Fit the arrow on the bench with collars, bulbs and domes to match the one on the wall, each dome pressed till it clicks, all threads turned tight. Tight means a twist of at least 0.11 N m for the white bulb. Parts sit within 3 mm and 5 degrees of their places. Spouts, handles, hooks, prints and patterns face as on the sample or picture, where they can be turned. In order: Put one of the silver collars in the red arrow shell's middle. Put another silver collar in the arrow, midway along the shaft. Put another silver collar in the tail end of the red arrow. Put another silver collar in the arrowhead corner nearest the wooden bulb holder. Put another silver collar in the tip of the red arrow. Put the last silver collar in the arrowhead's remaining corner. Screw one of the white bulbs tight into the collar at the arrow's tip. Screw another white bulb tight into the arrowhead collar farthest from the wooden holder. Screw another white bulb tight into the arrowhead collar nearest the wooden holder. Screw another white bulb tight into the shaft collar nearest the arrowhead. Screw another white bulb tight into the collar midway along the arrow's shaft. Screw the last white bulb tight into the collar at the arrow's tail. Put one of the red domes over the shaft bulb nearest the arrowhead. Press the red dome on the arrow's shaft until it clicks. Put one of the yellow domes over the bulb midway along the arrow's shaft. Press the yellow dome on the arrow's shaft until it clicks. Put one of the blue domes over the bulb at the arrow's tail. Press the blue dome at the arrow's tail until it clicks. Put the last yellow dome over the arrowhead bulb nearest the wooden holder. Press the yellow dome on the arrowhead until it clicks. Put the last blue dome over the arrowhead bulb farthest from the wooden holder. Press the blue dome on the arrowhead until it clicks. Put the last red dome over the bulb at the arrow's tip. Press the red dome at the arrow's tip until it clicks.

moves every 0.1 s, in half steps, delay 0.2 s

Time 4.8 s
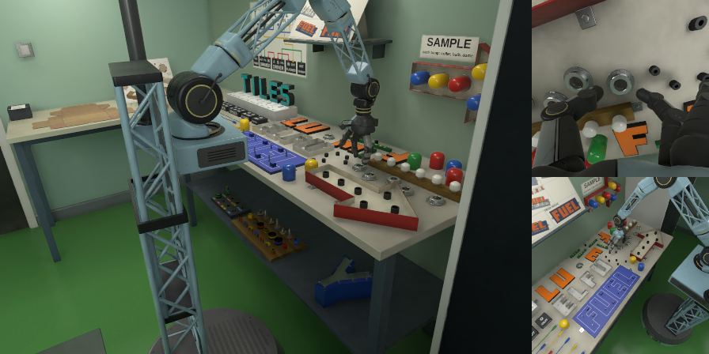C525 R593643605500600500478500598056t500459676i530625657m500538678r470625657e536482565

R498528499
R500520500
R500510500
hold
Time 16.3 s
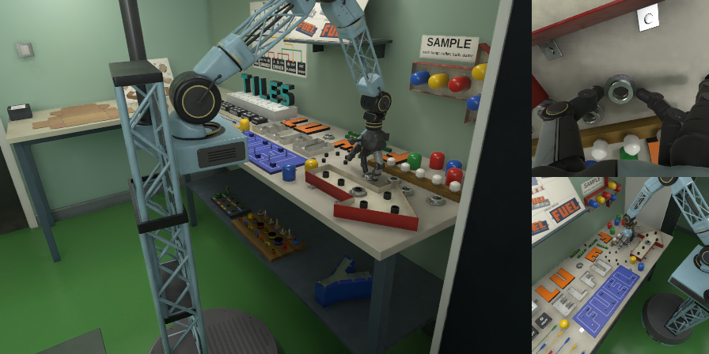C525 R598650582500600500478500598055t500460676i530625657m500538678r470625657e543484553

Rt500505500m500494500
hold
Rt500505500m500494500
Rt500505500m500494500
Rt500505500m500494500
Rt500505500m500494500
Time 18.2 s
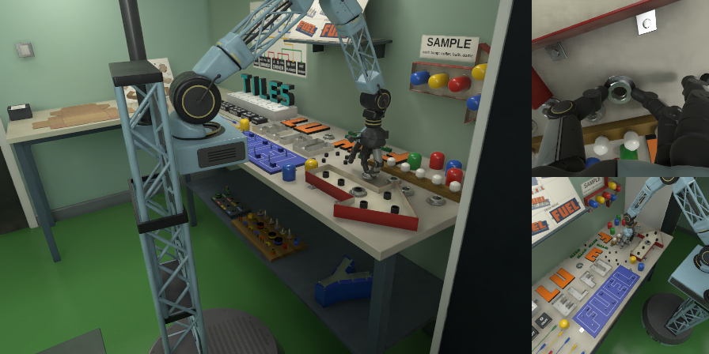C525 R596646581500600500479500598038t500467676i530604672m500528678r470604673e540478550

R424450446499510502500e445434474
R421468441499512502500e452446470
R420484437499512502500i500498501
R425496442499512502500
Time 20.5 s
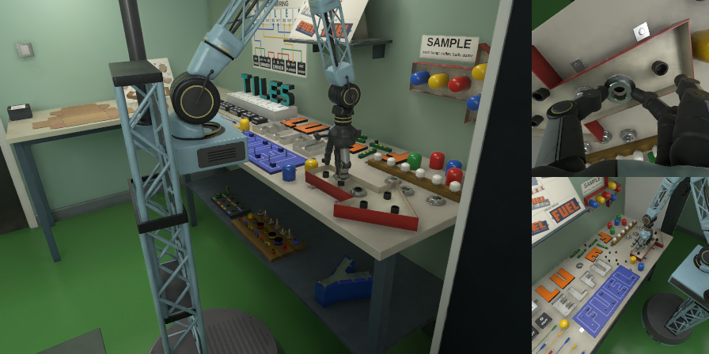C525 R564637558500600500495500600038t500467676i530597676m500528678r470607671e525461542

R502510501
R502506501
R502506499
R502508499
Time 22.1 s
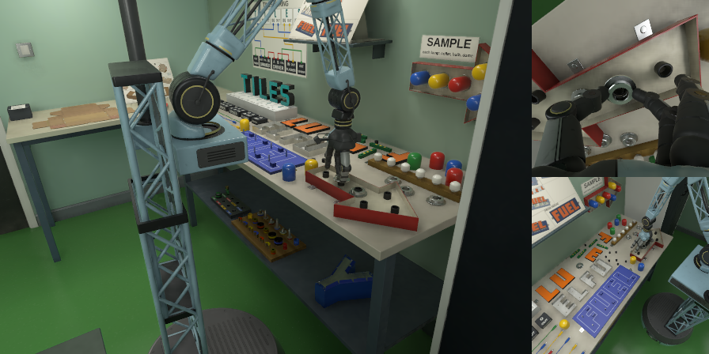C525 R565640558500600499495501600038t500469674i530597676m500530677r470607671e527463544

R498474499
R500488500
R502496501
hold
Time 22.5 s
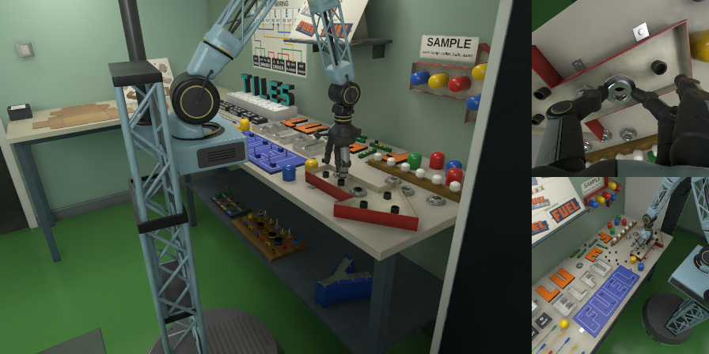C525 R564635558500600500495500600038t500467676i530597676m500529678r470607671e523460541

hold
hold
hold
R498508499
R497518497
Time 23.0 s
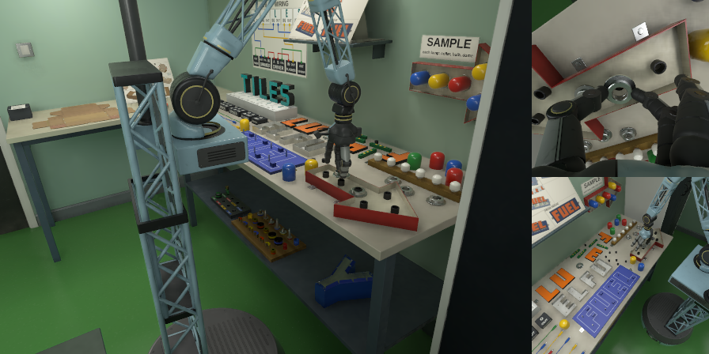C525 R564635558500600500495500600038t500467676i530597676m500529678r470607671e523459541

R499522498
R500518500
R501510502
R503506503
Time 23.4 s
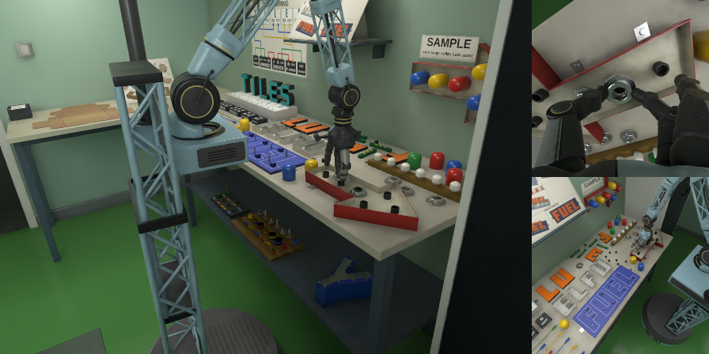C525 R564639558500600500495500600038t500467676i530597676m500529678r470607671e526462542

R504504499
R502506494
R499510496
R498516499
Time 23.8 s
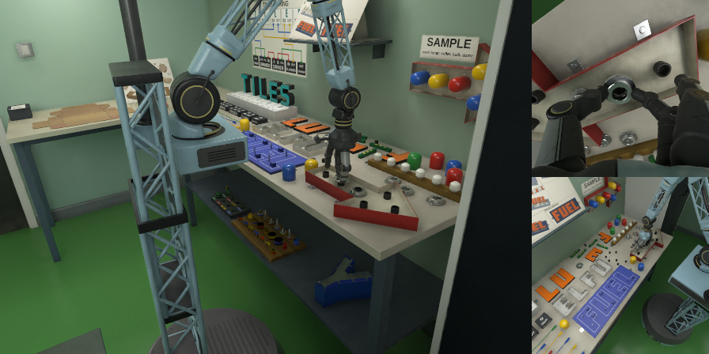C525 R565640558500600500495500600038t500468675i530597676m500529678r470607671e527463542

R498518501
R498516501t500509498i500499500m500488497
R500510500
R500506500
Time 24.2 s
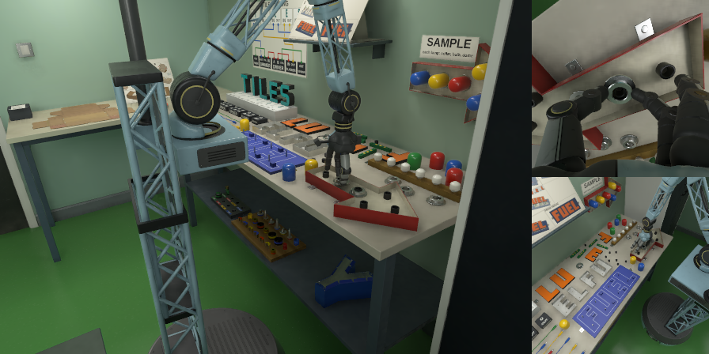C525 R564643558500600500495500600038t500467676i530597676m500529678r470607671e529465543

R500504500t500508498i500498500
hold
hold
Rt500506498m500491498
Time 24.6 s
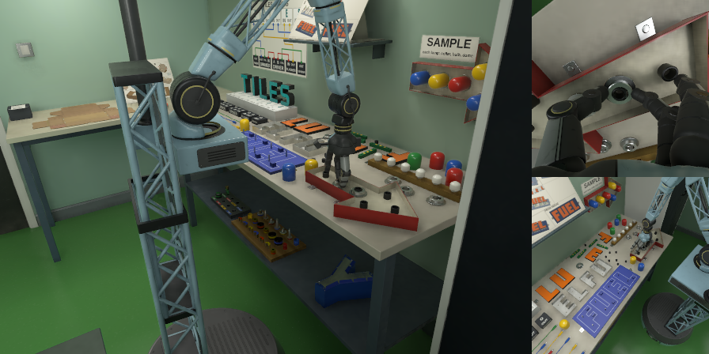C525 R564644558500600500495500600038t500468676i530596676m500529678r470607671e530466543

Rt500502500i500500501m500497500r500501500
Rt500499500i500500501m500501500
Ri500500501
Rt500499500i500499500m500501500
Rm500501500r500498501
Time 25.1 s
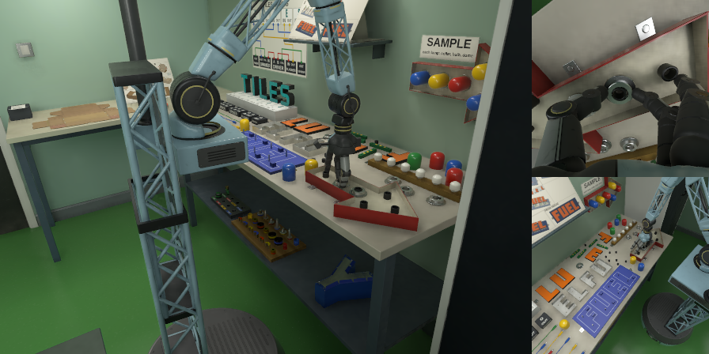C525 R564644558500600500495500600041t500466676i530596676m500530678r470607671e530466543

Rt500497500i500501499m500503500r500498502
Rt500495500i500500499m500504500r500498502
Rt500496500
Rt500499500i500501499r500502499
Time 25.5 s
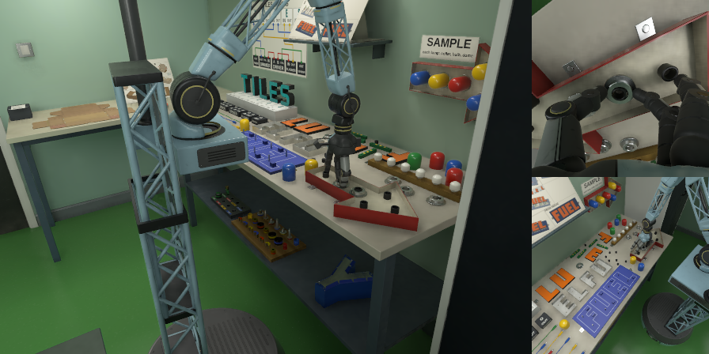C525 R564644558500600500495500600044t500465676i530596675m500532678r470606672e530466543

R500498500i500502500
R499490502
R500482506i500513493m500501500r500508495
R502470523500502500500i500518489r500514489
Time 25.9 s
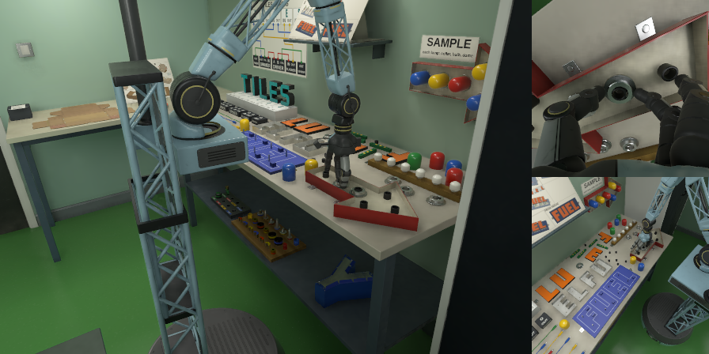C525 R564644558500600500495500600049t500462676i530598675m500535678r470606672e529465543

R504462545500504500500t500499500i500519488m500501500r500512491
R506468570500506500500i500515489r500509493
R508484591500510500500i500510492r500508494
R511494603500510500500
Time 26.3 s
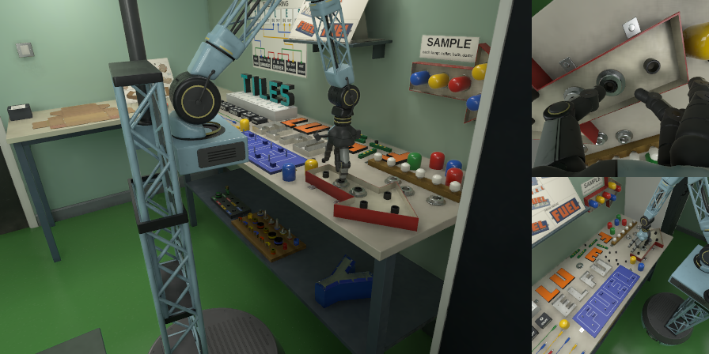C525 R565637566500600500498500600050t500462676i530618662m500535678r470619662e524462547

R510500606500510500500e486516575
R508500606500510500500i500502499r500502498
R508500606500510500500
R511500605500510500500r500502498
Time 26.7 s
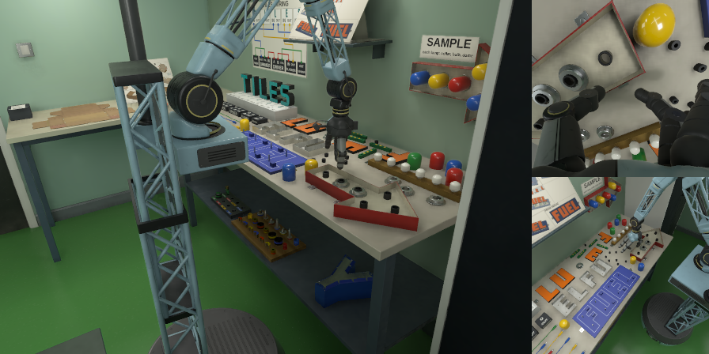C525 R567636586500600500505500600051t500462676i530624658m500535678r470623659e522464558

R509500604500510500500r500503497
R508500606500510500500
R510500606501512498500
R511500605502510499500
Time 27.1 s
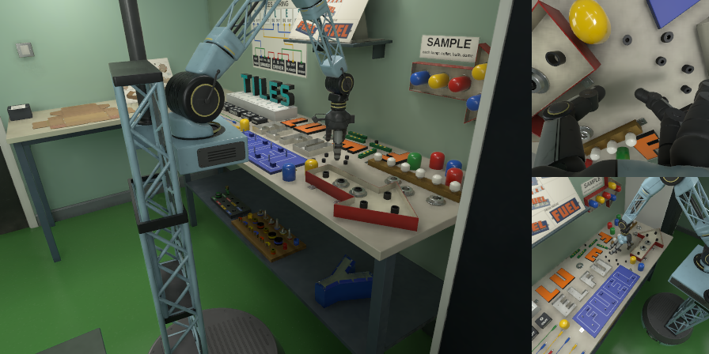C525 R569636611500600499513501599051t500462676i530625657m500535678r470622659e518470575

R508500606502510501500
R510500606502510501500
R511500605501510498500
R509500604501510498500
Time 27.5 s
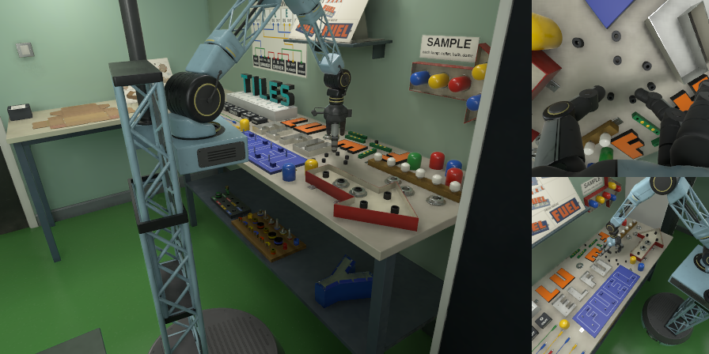C525 R571636631499600500520500598051t500462676i530625657m500535678r470622659e516475584

R508500606501510498500e484544558
R510500606502510499500e487548556
R510500606502510499500
R509500604502510501500
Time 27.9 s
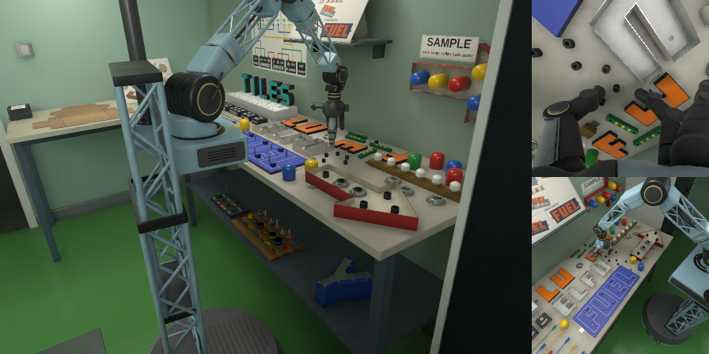C525 R573636653500600499528501596051t500462676i530625657m500535678r470622659e514484596

R509500604502510501500
R510502606501510498500
R511500605501512498500
R509500604502510499500
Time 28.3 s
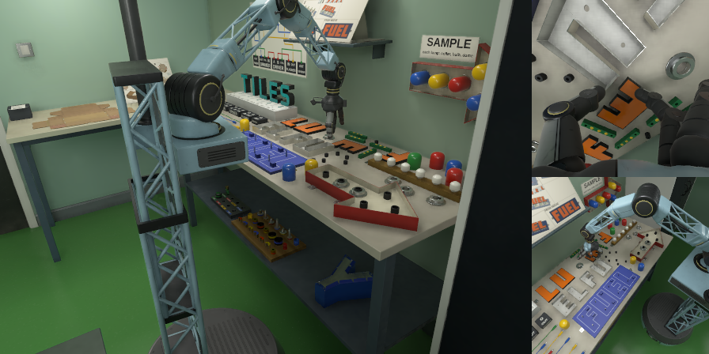C525 R575636676499600500535501594051t500462676i530625657m500535678r470622659e512496607

R512502601502510499500
R508510591502510499500
R506516578502508499500
R505520551
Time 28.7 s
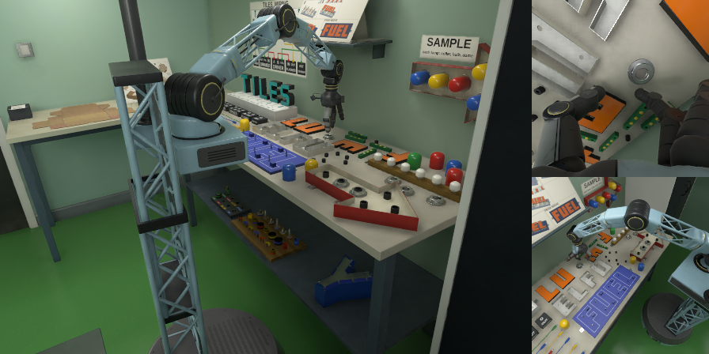C525 R577637697500600499543501591051t500462676i530625657m500535678r470622659e512513617

R503518528502502501500
R501514511
R501510502
R500506500
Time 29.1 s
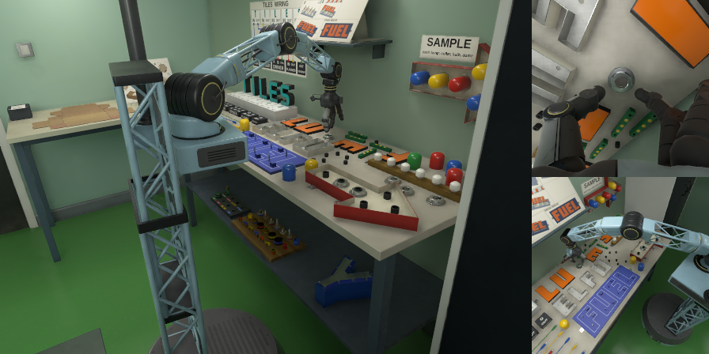C525 R577641707500600500545501589051t500462676i530625657m500536678r470622659e513528622

hold
hold
R501500498
hold
hold
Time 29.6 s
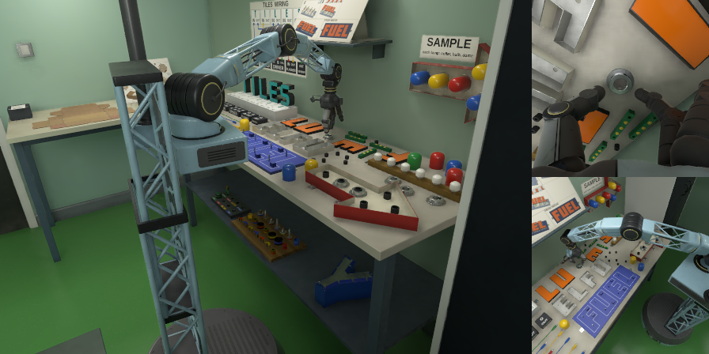C525 R577642708500600500545500589051t500462676i530625657m500536678r470622659e513529622

hold
R498514499t500497500m500503500
R498528499
R498536499
R500530500t500499500
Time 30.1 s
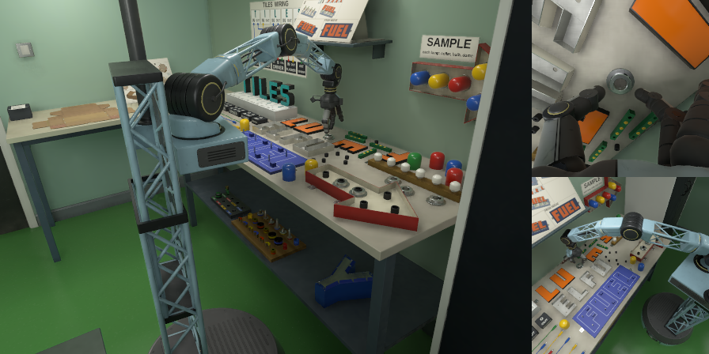C525 R577643707500600500545500589051t500461676i530625657m500536678r470622659e513530622

R500520500
R500514500
R501510498
R501504498
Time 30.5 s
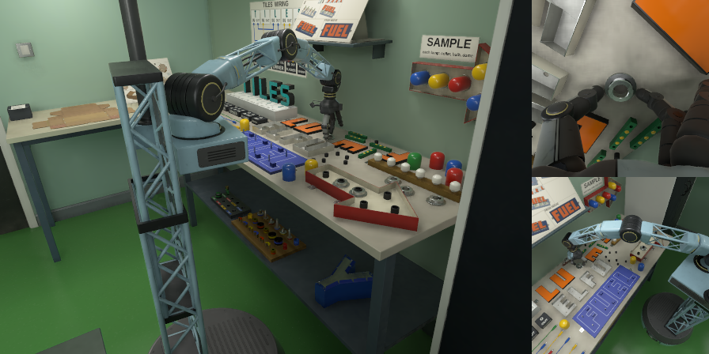C525 R577649708500600500545500589056t500459676i530625657m500538678r470622659e514534623

hold
hold
Rt500502500m500498500r500503497
Rt500505500m500495500
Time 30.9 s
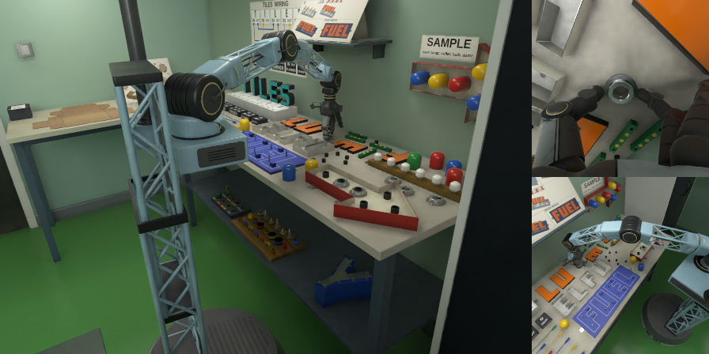C525 R577650707500600500545500589056t500459676i530625657m500538678r470622659e514535623

hold
Rt500505500m500495500r500503497
Rt500505500m500495500
Rt500505500m500495500
Rt500501500m500499500
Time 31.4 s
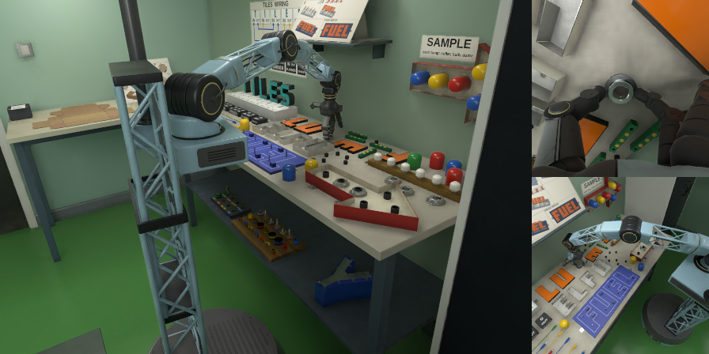C525 R577650707500600500545500589046t500464676i530625657m500533678r470621660e514535623

Rt500503499i500498501m500494498r500503498
Rt500506498i500495505m500490497r500499501
Rt500508498i500493506m500487496r500494505
Ri500492506r500492506
Ri500492506r500491507
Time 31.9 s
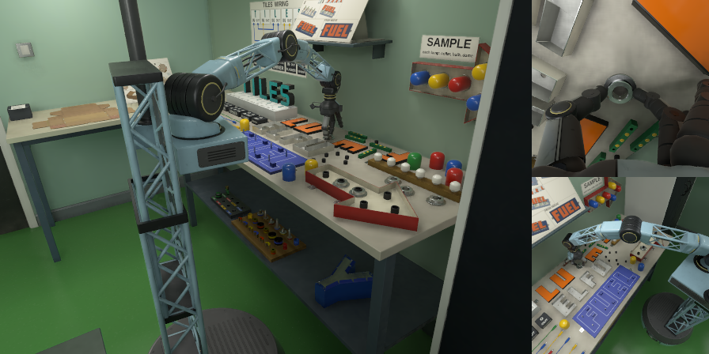C525 R577650707500600500545500589043t500466676i530622659m500532678r470622659e514535623

R500498500i500492506r500492505
R500494500i500492505r500492505
R500488500i500492505r500492505
R499480498i500492505r500492505
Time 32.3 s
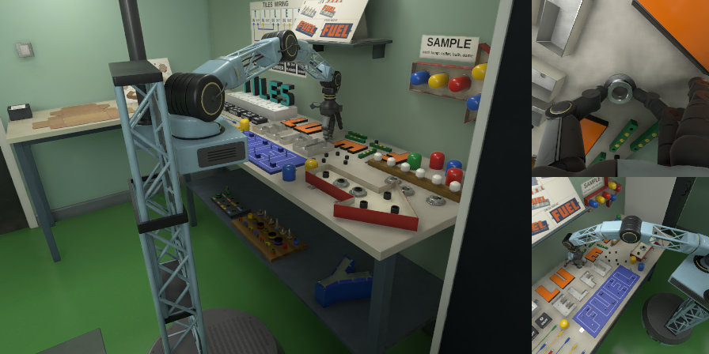C525 R577650707500600500545500589043t500466676i530613666m500532678r470612667e514535623

R498472491i500492505r500492504
R495454474i500492505r500495503
R492436454500498500500i500494503r500496502e479406484
R488432430i500497501r500496502e471386476
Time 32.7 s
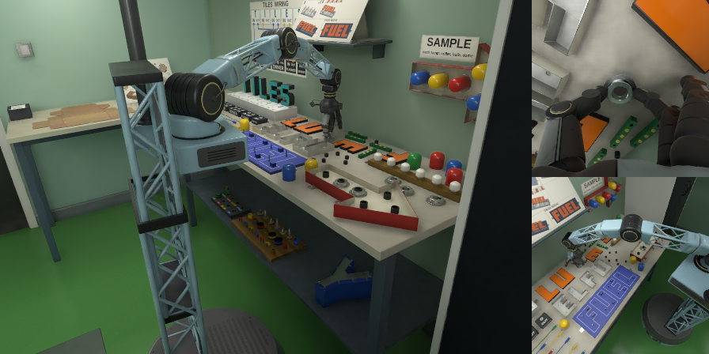C525 R577647707500600500545500589043t500466676i530604672m500532678r470602673e513531622

R483444412498496499500r500498501e474386468
R482466400498496499500i500498501r500498501
R482482393498496501500
R480492393498496501500
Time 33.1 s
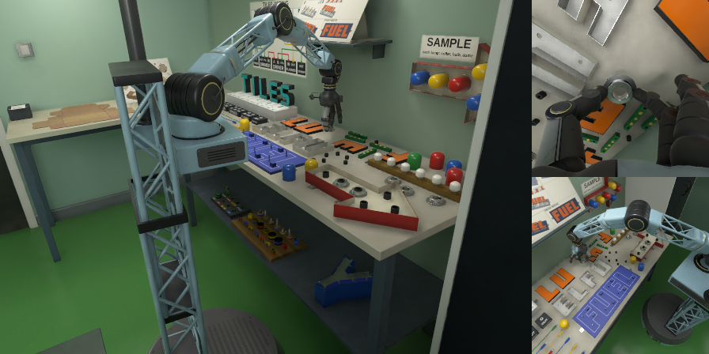C525 R574634691500600501543499590043t500466676i530598675m500532678r470598675e508503614

R480498393498496501500
R480500393499496502500
R482498391499496502500
R482498391498496499500
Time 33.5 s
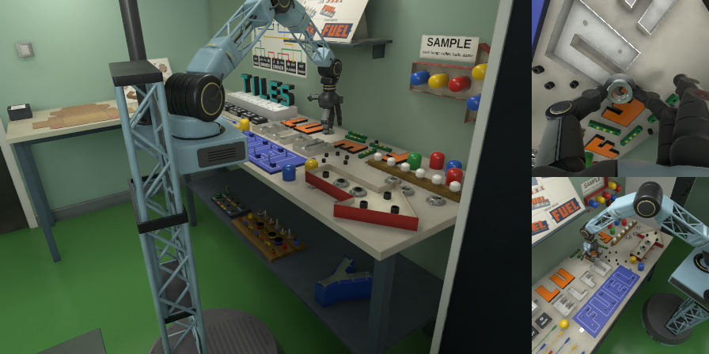C525 R570632671500600500541500591043t500466676i530596676m500532678r470597676e507491607

R480498393498496499500
R479500395498496501500e498456456
R482500393498496501500e500458454
R482500391498496501500e503460453
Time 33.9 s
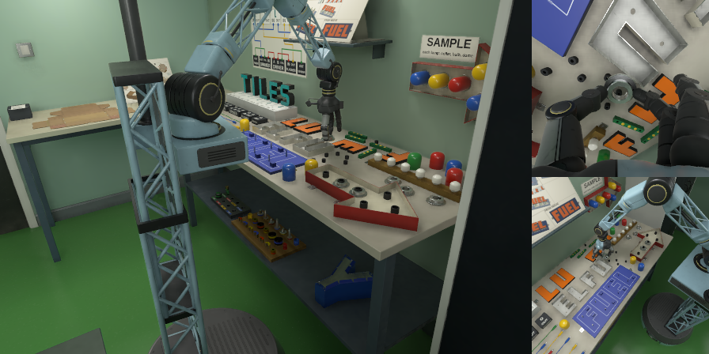C525 R566632648501600501538499592043t500466676i530596676m500532678r470597676e507478596

R480498393499496502500e504462449
R480498393499496502500e506464448
R480498393
R482498393498496499500
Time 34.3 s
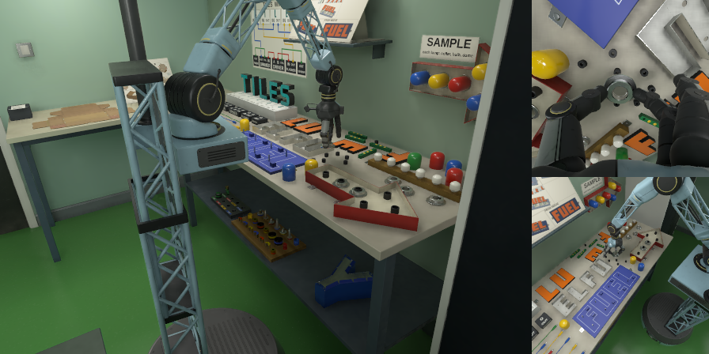C525 R562632623500600501535499594043t500466676i530596676m500532678r470597676e508468582

R480500393
R480500393499496502500
R480500393499496502500
R484502398498496501500
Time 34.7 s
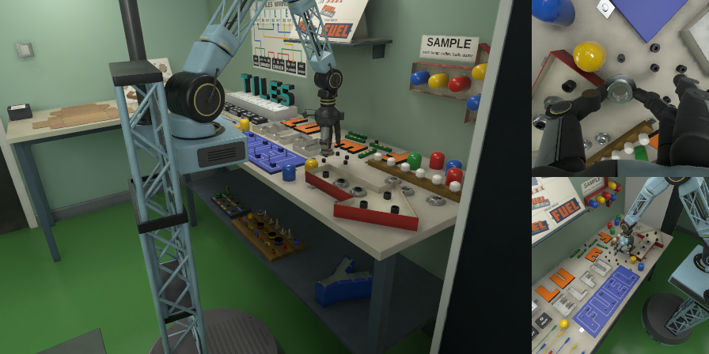C525 R557632600501600501533499595043t500466676i530596676m500532678r470597676e510461570

R483506410
R487510434500498500500
R493512457500498500500
R498510479
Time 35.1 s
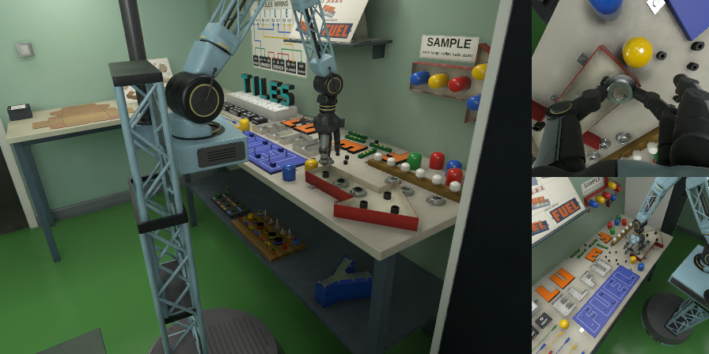C525 R554633580500600500530500595043t500466676i530596676m500532678r470597676e513458560

R497510495
hold
R500504500
hold
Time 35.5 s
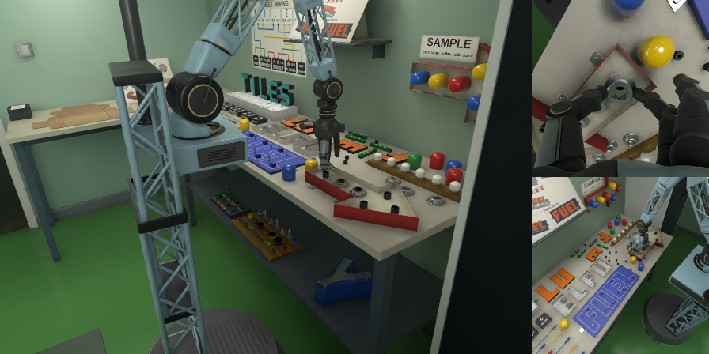C525 R553635576500600500529500596043t500466676i530596676m500532678r470597676e515459559

R500500500
hold
hold
R500506500
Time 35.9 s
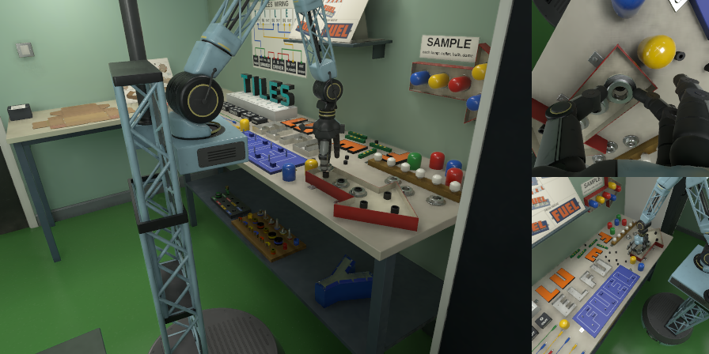C525 R553636576500600500529500596043t500466676i530596676m500532678r470597676e515459559

R499514502
R499518502
R500514500
R500510500
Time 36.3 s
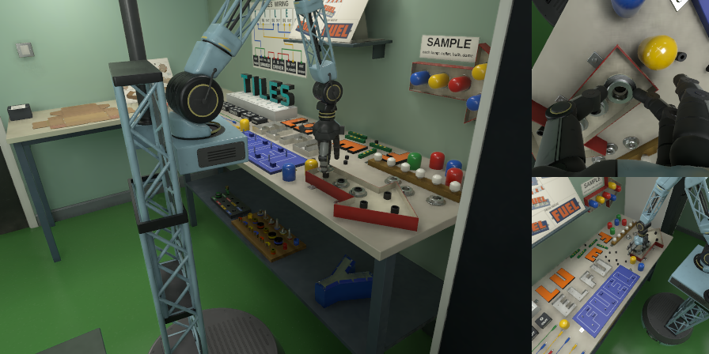C525 R553638576500600500529500596043t500466676i530596676m500532678r470597676e516460560

R502504501
R502504499
R501504496
R499510498
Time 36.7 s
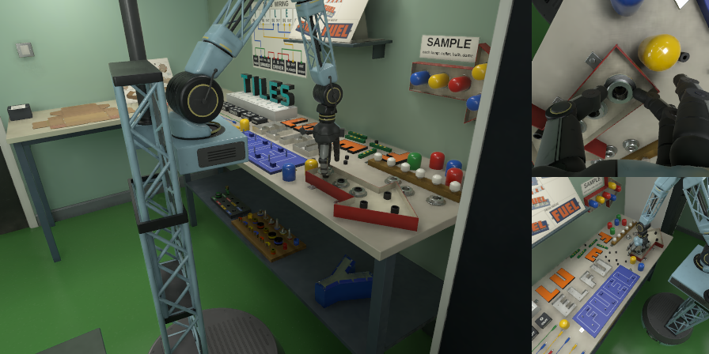C525 R553640576500600500529500596043t500466676i530596676m500532678r470597676e518462560

R498514499
R499516502
R500516500
R500512500
